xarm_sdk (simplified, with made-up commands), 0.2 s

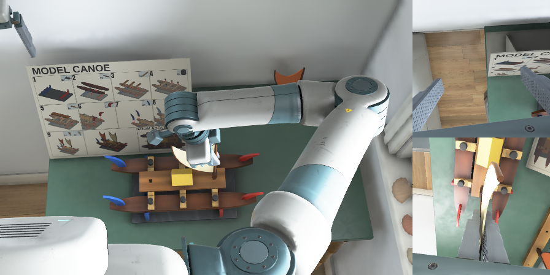R 427 -245 228, -2 -25 -97, 100 -9 0, 6. L 711 217 359, 0 0 -100, 0 -100 0, 128. Base. Camera -23 -158 1362, 41 -6 -91, -15 -99 0
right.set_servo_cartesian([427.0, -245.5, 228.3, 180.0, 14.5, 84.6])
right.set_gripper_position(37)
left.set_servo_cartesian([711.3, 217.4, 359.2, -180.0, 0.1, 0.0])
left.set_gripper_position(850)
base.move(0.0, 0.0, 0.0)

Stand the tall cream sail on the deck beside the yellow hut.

right.set_servo_cartesian([427.2, -244.5, 220.5, 180.0, 14.5, 84.6])
right.set_gripper_position(0)
base.move(0.0, -0.1, 0.0)
